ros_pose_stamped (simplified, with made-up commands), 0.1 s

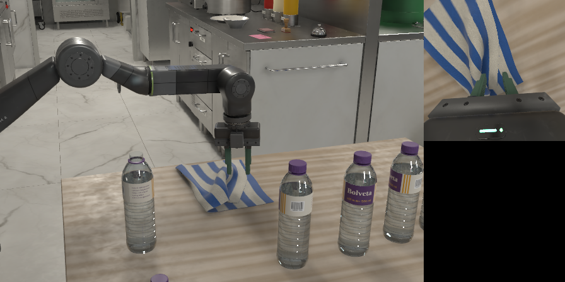R 555 -579 63, 4 -2 -100, 39 -92 4, 36. Camera -544 -1106 608, 82 45 -36, 48 -88 -1
pose: {position: {x: 0.5552, y: -0.5787, z: 0.0634}, orientation: {x: 0.980, y: 0.198, z: 0.019, w: 0.015}}
gripper: {position: 0.0358}

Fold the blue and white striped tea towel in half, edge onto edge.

pose: {position: {x: 0.5176, y: -0.5898, z: 0.0623}, orientation: {x: 0.987, y: 0.159, z: -0.003, w: -0.021}}
